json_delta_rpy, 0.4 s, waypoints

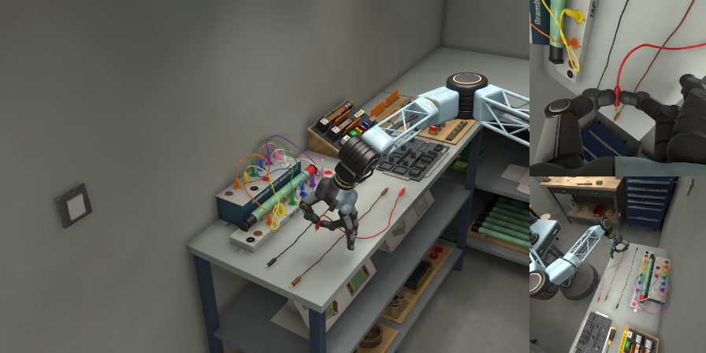R 740 146 110, 43 0 -90, -87 -26 -41, 4, tips 0 -15 158, 30 107 169, 0 12 160, -30 108 169. Base. Camera 131 1331 1099, 47 -71 -52, -86 -51 -7

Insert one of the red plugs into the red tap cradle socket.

{"arm": {"position": {"x": 34.4, "y": -96.0, "z": 20.0}, "rotation": {"roll": -12.3, "pitch": -13.8, "yaw": 18.1}, "grip": 0.00, "thumb": {"thumb_x": 0.0, "thumb_y": 12.0, "thumb_z": -8.0}, "index": {"index_x": 0.0, "index_y": -2.2, "index_z": 2.1}, "middle": {"middle_x": 0.0, "middle_y": -19.0, "middle_z": -12.0}, "ring": {"ring_x": 0.0, "ring_y": -3.1, "ring_z": 2.3}}, "base": {"forward": -0.1, "left": 0.0, "turn_left": 0.0}}
